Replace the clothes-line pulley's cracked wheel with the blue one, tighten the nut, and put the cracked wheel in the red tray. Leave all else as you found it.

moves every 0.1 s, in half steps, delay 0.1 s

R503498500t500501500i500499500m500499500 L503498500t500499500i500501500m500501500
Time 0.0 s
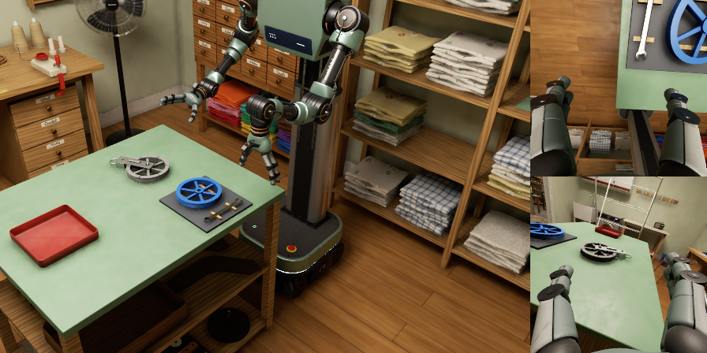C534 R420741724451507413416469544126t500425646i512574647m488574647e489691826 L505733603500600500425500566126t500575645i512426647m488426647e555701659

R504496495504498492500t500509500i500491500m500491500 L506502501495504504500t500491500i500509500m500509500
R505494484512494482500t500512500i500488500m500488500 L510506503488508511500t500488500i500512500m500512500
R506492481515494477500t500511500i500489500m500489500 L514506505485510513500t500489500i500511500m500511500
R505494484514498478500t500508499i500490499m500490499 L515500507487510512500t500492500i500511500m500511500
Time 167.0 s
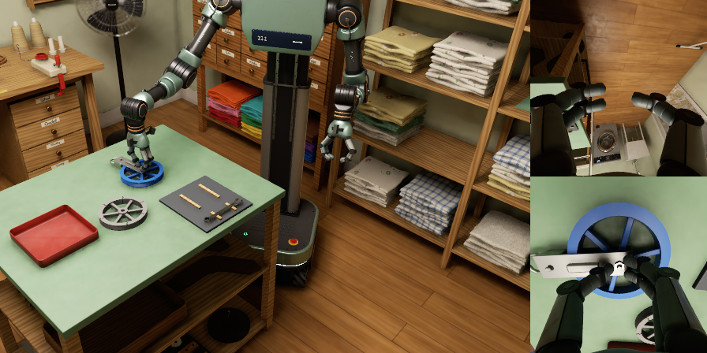C534 R396759647500600501584500445013t500485646i512514647m488515647e428696719 L574738629492593463578483440032t500525629i512476630m488476630e602712722

R500498503500502500500t500505500i500495500
R500498503500504500500t500505500i500495500m500494500
R500498503498506501500t500505500i500495500m500494500
R500498503498510501500t500501500i500495500m500494500
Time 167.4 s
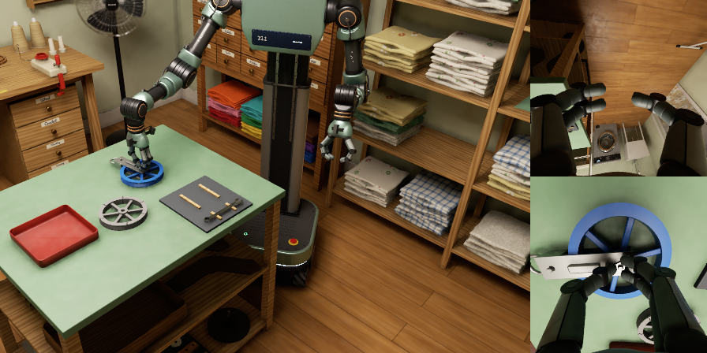C534 R396759647500600501582500443004t500489646i512510647m488510647e428696720 L574738629492593463578483440032t500525629i512476631m488476630e602712722

R502498503500520500500t500502499i500498499m500498499
R502500503500556500500t500505498i500496498m500497498
R502500503500594500500t500504498i500498498m500498498
R504500505500614500500t500505498i500497499m500497499
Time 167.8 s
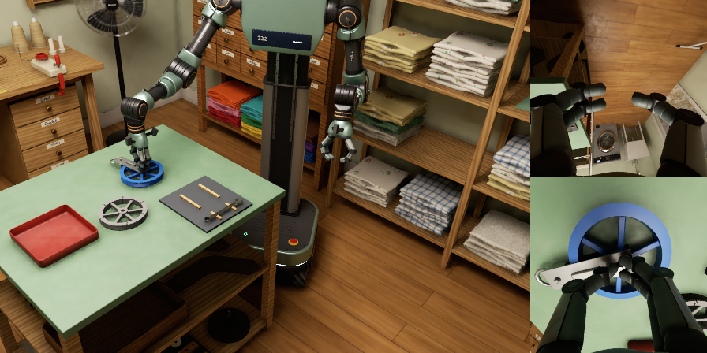C534 R396759647500600500564500423000t500490646i512508646m488508647e428697720 L574738629492593463578483440032t500525629i512476630m488476630e602712722

R505502504500620500500t500505498i500497499m500496499
R506502501500618500500t500505498i500496499
R506500501502620499500t500506498
R506500501502618499500
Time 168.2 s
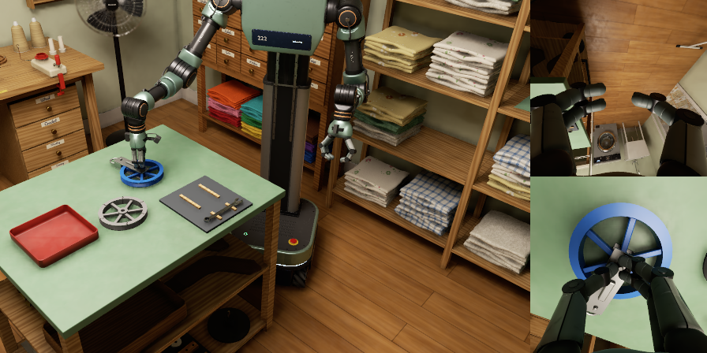C534 R396759648500600500485500401000t500491645i512507646m488507647e428697720 L574738630492593463578483440032t500525629i512476630m488476630e602712722

R504502499500620500500m500496498
R504502499500618500500
R504502499500618500500
R503502498500618500500
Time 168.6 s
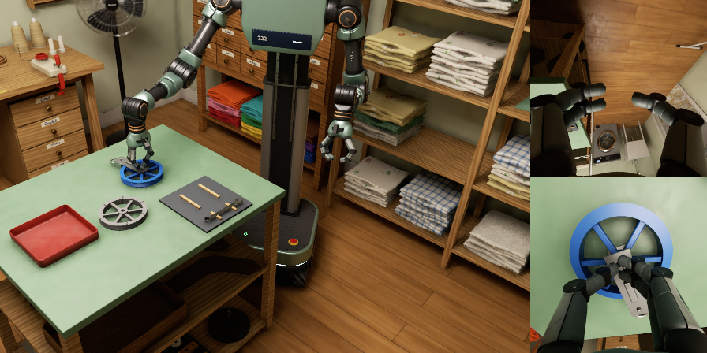C534 R397759647501600500416501446000t500492645i512507646m488507646e428697720 L574738630492593463578483440032t500525629i512476631m488476630e602712722

R503502498500616500500
R503502498500620500500
R502502499500620500500
R499502498500620500500
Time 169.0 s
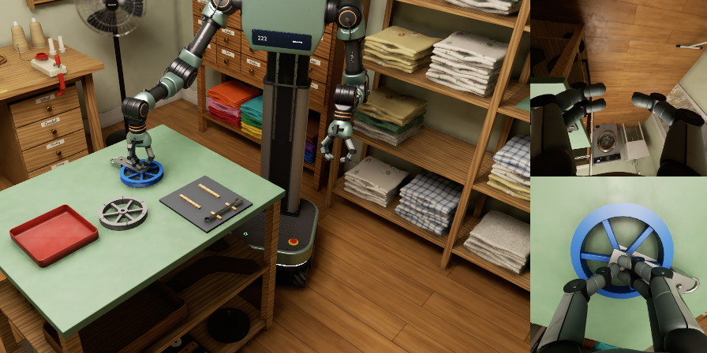C534 R397759647501600500404501527000t500494645i512506646m488504645e428697720 L574738630492593463578483440032t500525629i512476631m488476630e602712722

R497502500500616500500
R498502501500618500500
R498502501500618500500
R498502501500620500500
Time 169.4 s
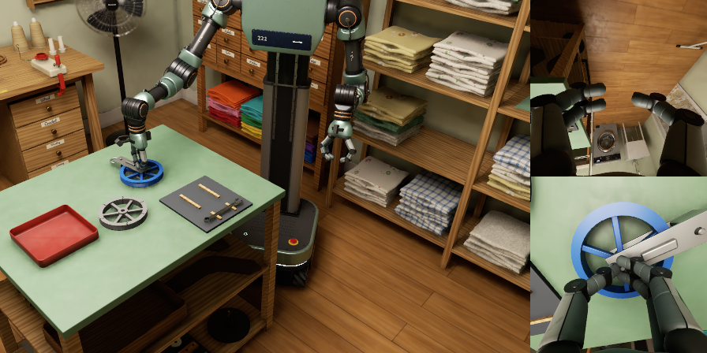C534 R397759646500600499456501590000t500494644i512505646m488504645e428697719 L574738629492593463578483440032t500525629i512476631m488476630e602712722

R500502503500610500500
R501502502500572500500
R502502503500530500500
R504502502
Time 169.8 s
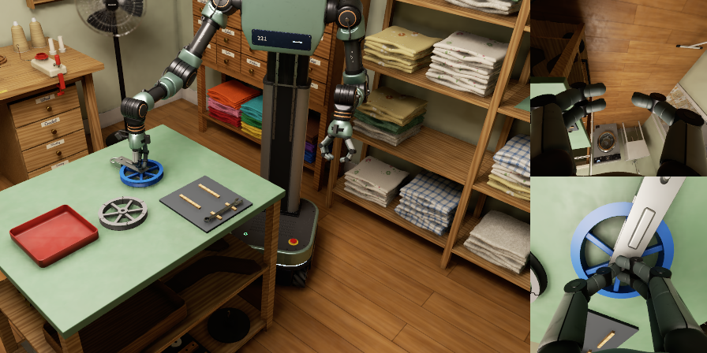C534 R396759646500600499517501599000t500494644i512504645m488504645e428696719 L574738629492593463578483440032t500525629i512476630m488476630e602712722

hold
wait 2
Rm500499500
R505500504t500498500i500504500m500504501
R505496504t500488501i500513501m500513502
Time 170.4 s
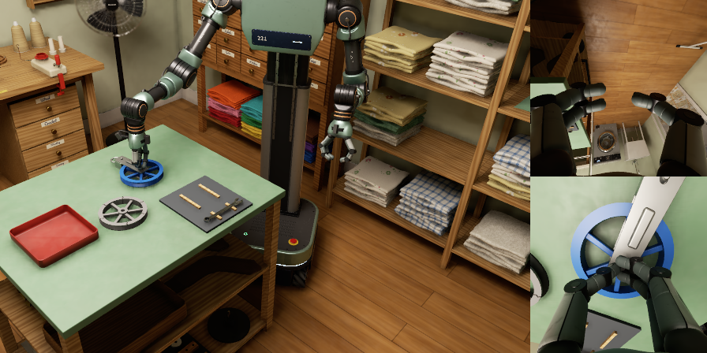C534 R396759646500600499518501598000t500494644i512504645m488504645e428696719 L574738630492593463578483440032t500525629i512476631m488476630e602712722

R504494502t500482501i500519501m500517501
R501484502t500484501i500518501m500519502
R501476504i500516501m500516501
R501466504i500512501m500512501
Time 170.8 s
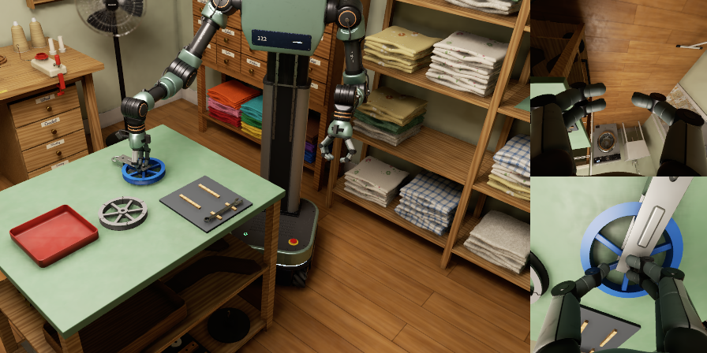C534 R396758646500600499518501598026t500477646i512520646m488521646e428697719 L574738629492593463578483440032t500525629i512476631m488476630e602712722

R501466502i500504500m500504500
R500468500i500499500m500499500
R500476500i500497500m500496500
R501486502i500497500
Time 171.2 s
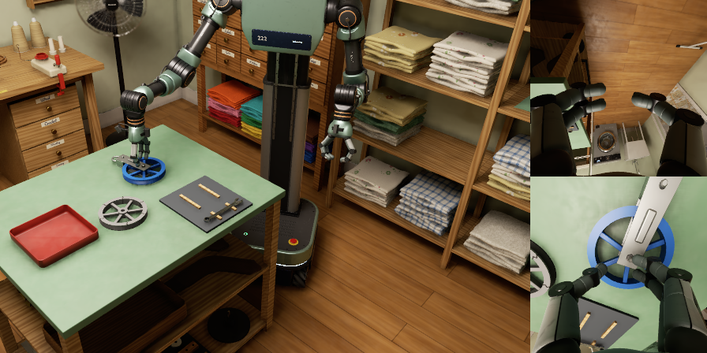C534 R396751646500600499518501598034t500475646i512526647m488527647e427696720 L574738630492593463578483440032t500525629i512476631m488476630e602712722

hold
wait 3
Rt500497501i500502501m500502501
Rt500485504i500514504m500514504
Rt500468504i500527503m500527503
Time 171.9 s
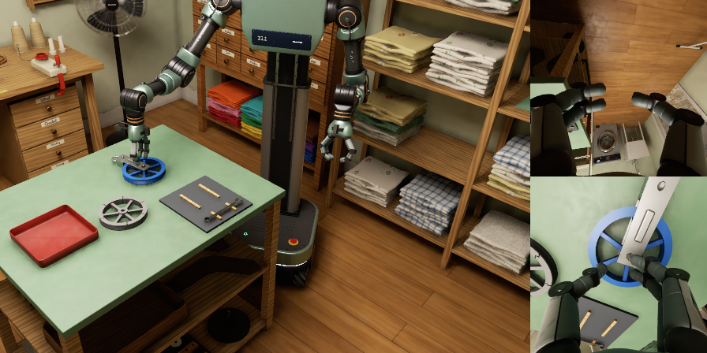C534 R396750646500600500518500598033t500475646i512525647m488524647e426696720 L574738629492593463578483440032t500525629i512476631m488476630e602712722

Rt500461501i500541500m500541500
Rt500467497i500537497m500537497
Rm500525496
Rt500488496i500511497
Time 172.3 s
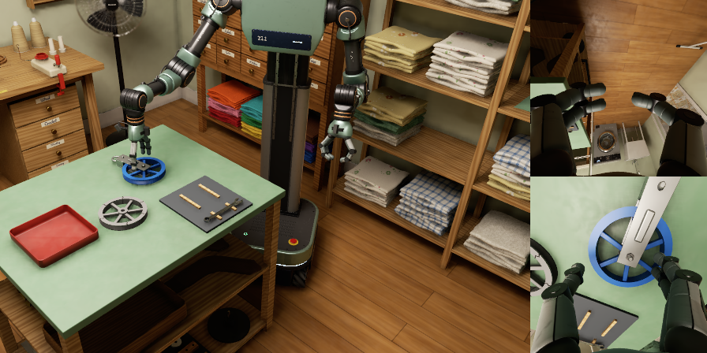C534 R396750646500600500518500598110t500436649i512563650m488563650e426696720 L574738629492593463578483440032t500525629i512476630m488476630e602712722

hold
hold
R492492516503492500500t500508500i500492500m500492500
R483484535506480501500t500513500i500488500m500488500
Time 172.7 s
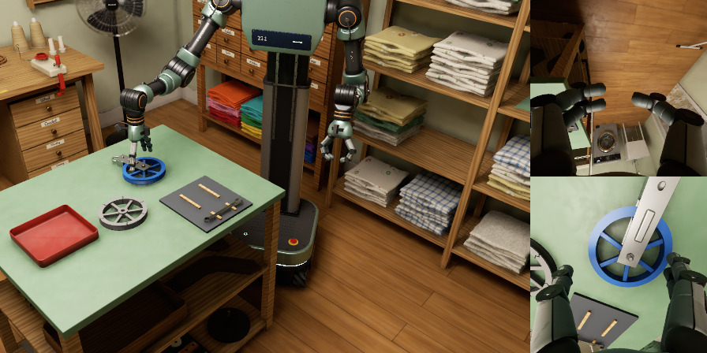C534 R396750646500600500518500598126t500425645i512574647m488574647e426696720 L574738629492593463578483440032t500525629i512476631m488476630e602712722

R471478556510466500500t500512500i500489500
R462478567513458501500t500509499i500490499m500490499
R458484572513456501500t500506499i500490499m500490499
R460492571513458501500t500505500i500489500m500489500
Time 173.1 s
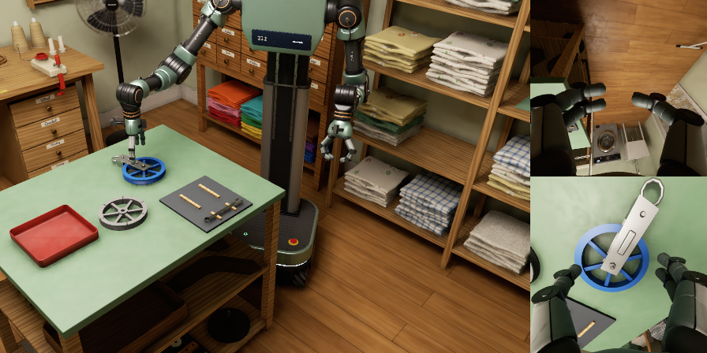C534 R391747656499600506497494600104t500439646i512560647m488561647e421694726 L574738629492593463578483440032t500525629i512476631m488476630e602712722

R468498558512466499500t500506500i500488500m500488500
R479500542509474499500t500507500i500488496m500488496
R491498521504486499500t500508500i500488493m500488493
Rt500508500i500487486m500487486
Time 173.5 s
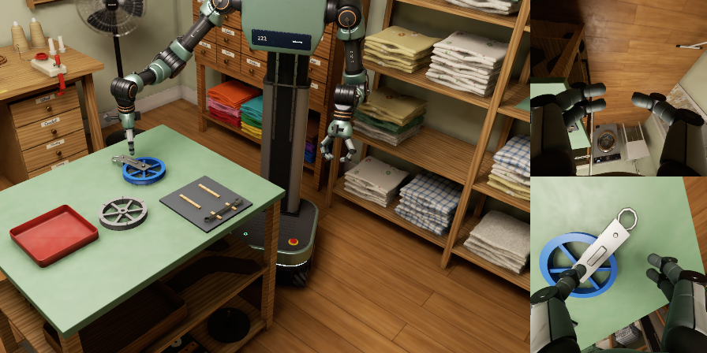C534 R383746668497599513472487595083t500446645i512546646m488546646e415692734 L574738630492593463578483440032t500525629i512476631m488476630e602712722

Rt500508497i500488487m500488487
Rt500509494i500490491m500489491
R501498502t500509491i500490497m500490497
Rt500513487i500494499m500494499
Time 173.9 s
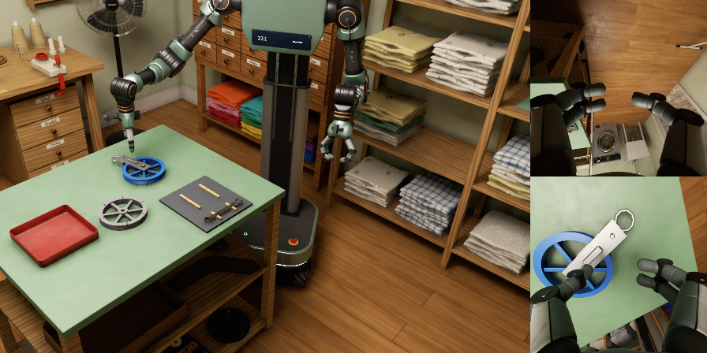C534 R383746669496599514470486594056t500456643i512530631m488530631e415692734 L574738629492593463578483440032t500525629i512476631m488476630e602712722

Rt500511490i500495500m500495500
Rt500508494i500496500m500496500
Rt500506498
Rt500505499
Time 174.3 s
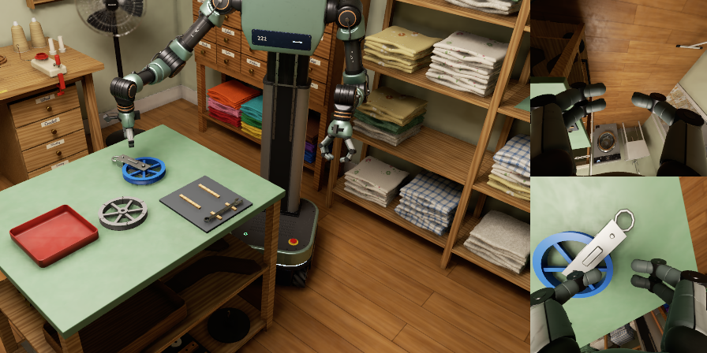C534 R383746669496599513470486594035t500470630i512523631m488523631e415692734 L574738629492593463578483440032t500525629i512476631m488476630e602712722

Rt500505500
Rt500504499i500499499m500499499 B500500501
Rt500503500i500499500m500499500 B503502508
Rt500501499i500498499m500498499 B508505521
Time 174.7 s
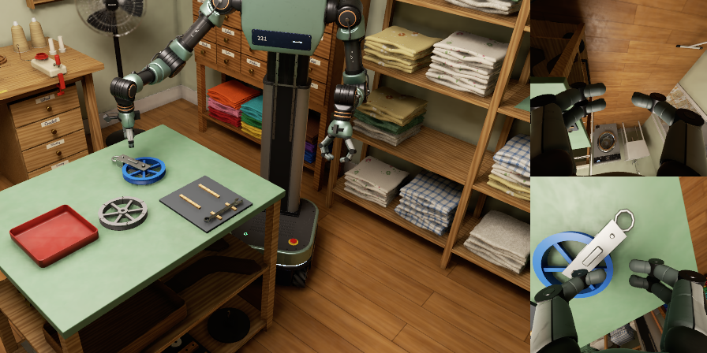C534 R383746668496599513470486594028t500476629i512521631m488521631e415692734 L574738630492593463578483440032t500525629i512476631m488476630e602712722

Rt500502499i500497499m500497499 B515510536
Rt500501500i500501500m500501500 B520514550
Ri500501501m500501501 B525518562
B528519570
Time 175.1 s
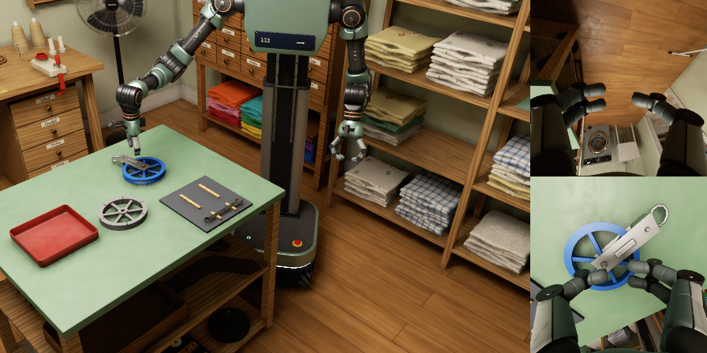C534 R393747650495599513461487591024t500478629i512519630m488519630e420692718 L587737629496592462584483448032t500525629i512476630m488476630e607712723

B530521575
B530521576
B528521574
B526519569
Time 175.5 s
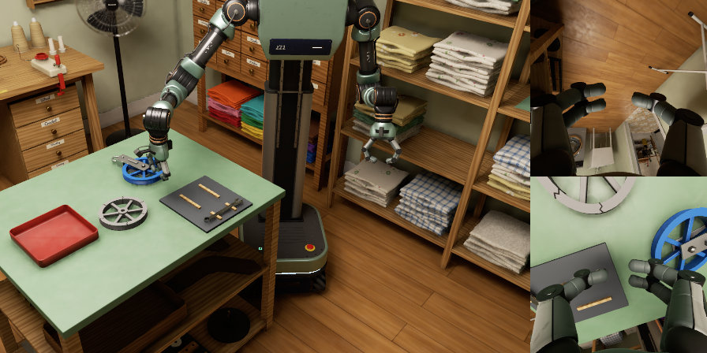C534 R424747610493599512443486581025t500478629i512520631m488520631e435692682 L618738629503593462593483466032t500525629i512476631m488476630e618712726

B523517560
B519513547
B513509533
B507504520
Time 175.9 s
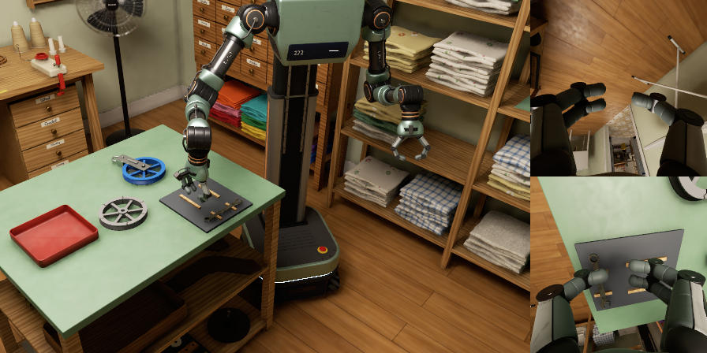C534 R457746582490599511430486570025t500478629i512520631m488520631e454692656 L644738636509593463597483483032t500525629i512476631m488476630e626711731

hold
hold
hold
hold
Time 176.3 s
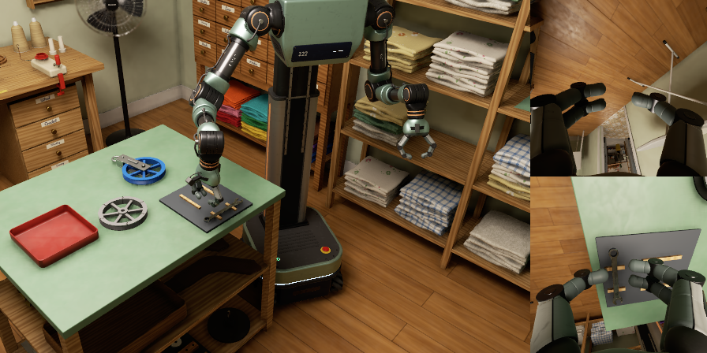C534 R463746578490599510427486567025t500478629i512520631m488520631e458691651 L648737638511593464598483486032t500525629i512476631m488476630e627711733

hold
hold
hold
hold
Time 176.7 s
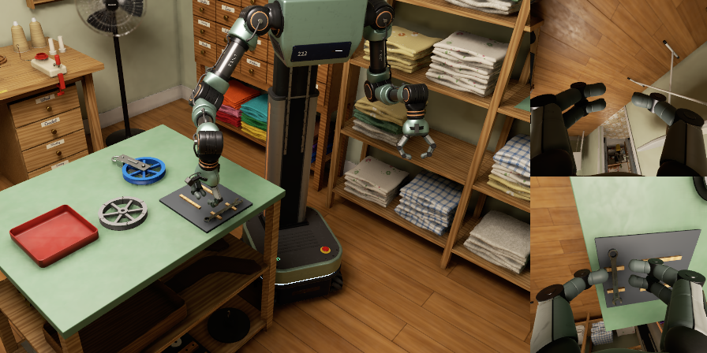C534 R463747578490599510427486567025t500478629i512520631m488520631e458692651 L648738638511593464598483486032t500525629i512476631m488476630e627712732

hold
hold
R504522502
R507544503498498501500
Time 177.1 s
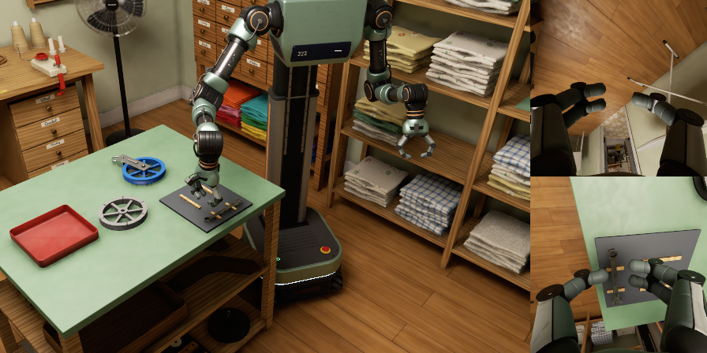C534 R462746578490599510427486567025t500478629i512520631m488520631e458692651 L648738638511593464598483486032t500525629i512476631m488476630e627712732

R507550503
R501540502
R501522502
hold
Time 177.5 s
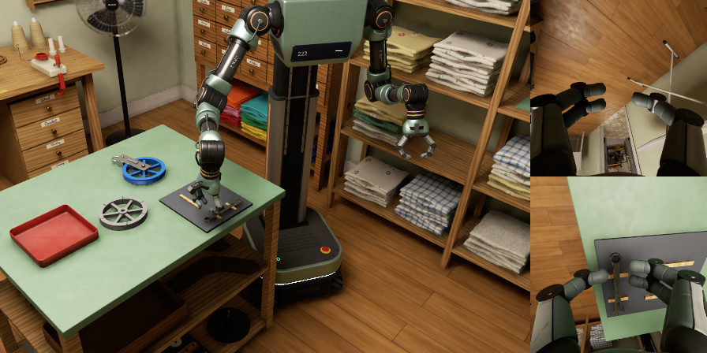C534 R463756578490599509427486567025t500478629i512520631m488520631e462694652 L648738638511593464598483486032t500525629i512476631m488476630e627712732

hold
hold
R500498503
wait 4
R501514504500502500500
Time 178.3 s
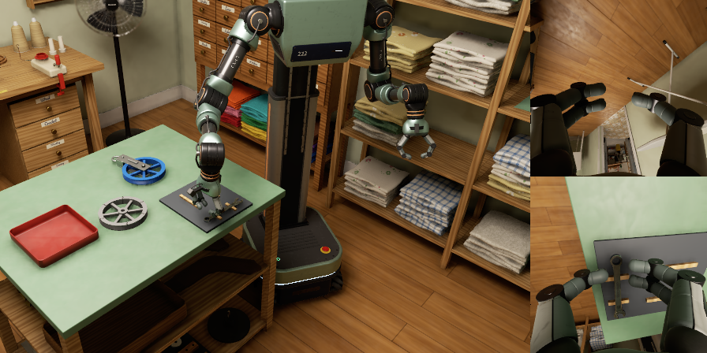C534 R463757578490599509427486567025t500478629i512520631m488520631e462695652 L648738638511593464598483486032t500525629i512476631m488476630e627712732

R499532506500504500500
R499544506
R500542503
R501530502
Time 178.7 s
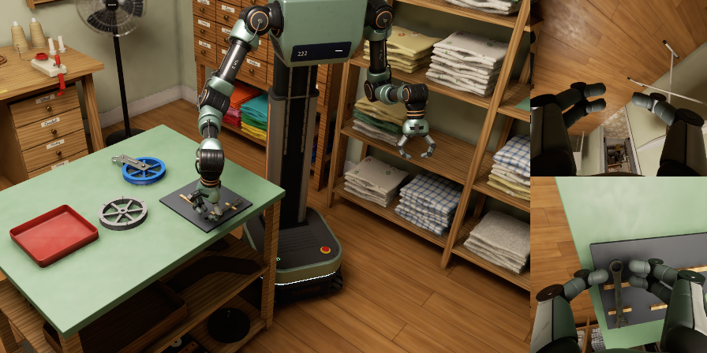C534 R463764579490599510428486568025t500478629i512520631m488520631e464696652 L648738638511593464598483486032t500525629i512476630m488476630e627712732

R501520502
hold
hold
hold
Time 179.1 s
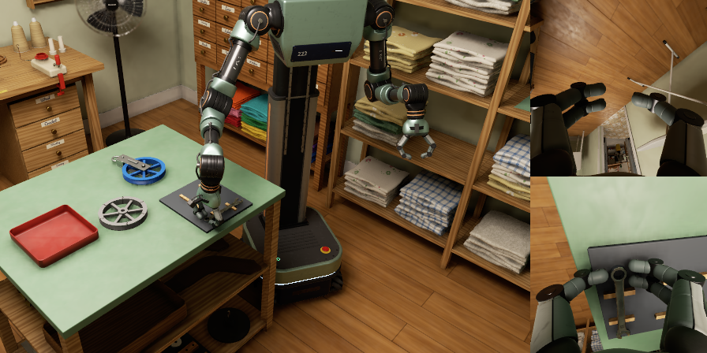C534 R463768579490599510428486568025t500478629i512520631m488520631e466696652 L648738638511593464598483486032t500525629i512476631m488476630e627712732

Rt500505501i500495500m500495500
hold
R501498502t500505500i500495500m500495500
Rt500504500i500495500m500495500
Ri500495500m500495500
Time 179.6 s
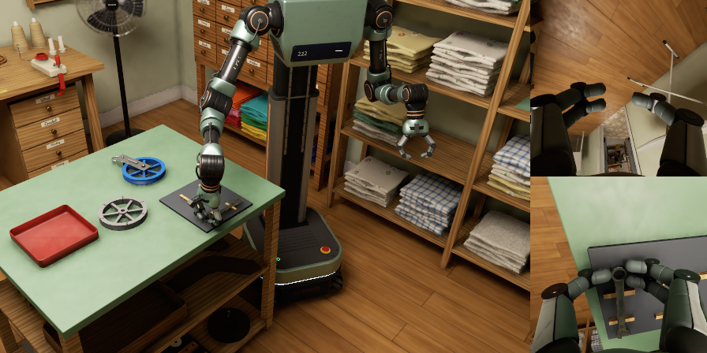C534 R463768579490599510428486568016t500483630i512516631m488516631e466696652 L648738638511593464598483486032t500525629i512476631m488476630e627712732

Rt500498500i500495500m500500499
Ri500494499
Rt500505497i500497498m500495498
Rt500510495i500494496m500491497
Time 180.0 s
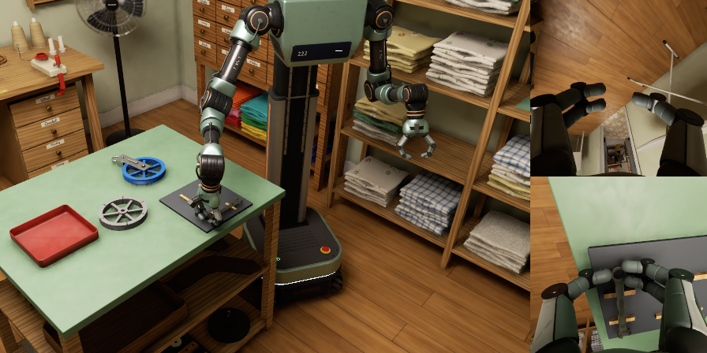C534 R463768579490599510428486568013t500482630i512511631m488514630e466696652 L648738638511593464598483486032t500525629i512476631m488476630e627712732

Rt500507496i500497497m500494498
Rt500507497i500496497m500493497
Rt500507496i500494496m500492495
Rt500508496m500491495
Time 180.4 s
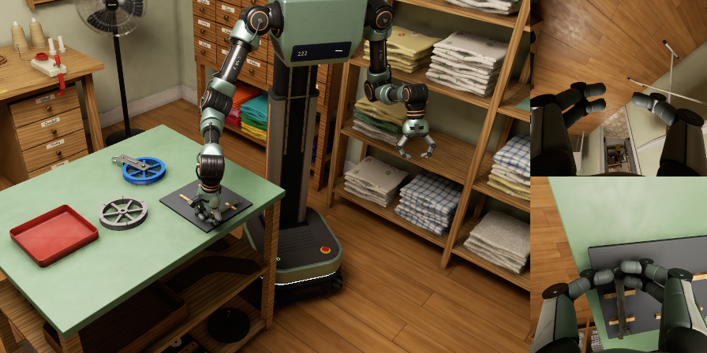C534 R463768579490599510428486568009t500485628i512510630m488513631e466696652 L648738638511593464598483486032t500525629i512476631m488476630e627712732

Rt500509496i500493496m500490495
hold
hold
hold
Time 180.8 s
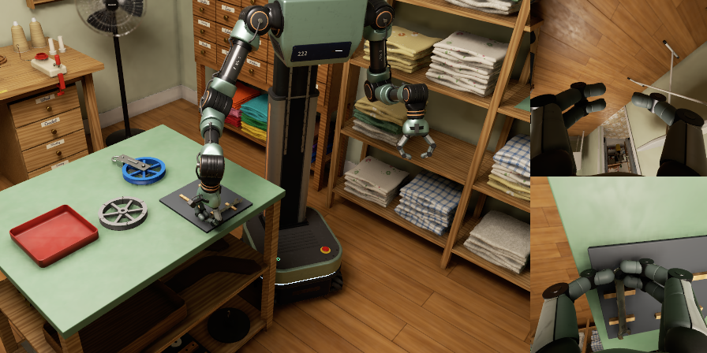C534 R463768579490599510428486568009t500486628i512510630m488513631e466696651 L648738638511593464598483486032t500525629i512476631m488476630e627712732

hold
L502478496496502498500
L505452489492504496500
R500496503 L507424483488504494500
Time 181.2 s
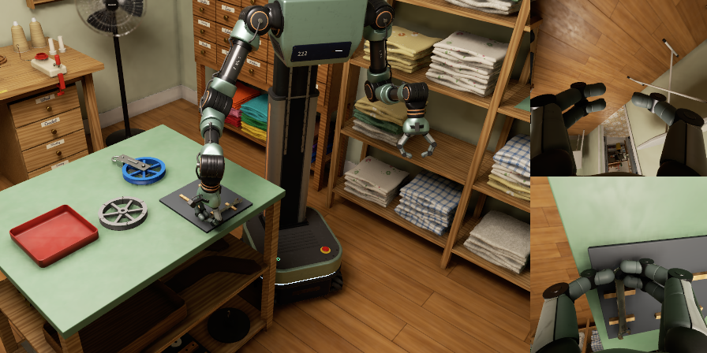C534 R463768579490599510428486568008t500486628i512510630m488513631e466696651 L648735637512592462597482486032t500525629i512476631m488476630e628712732

R500494503 L508406477485506493500
R500490503t500507497i500492496m500489494 L508400474484508492500
R501486502 L508402474483508490500
R501482502 L508422480486506491500
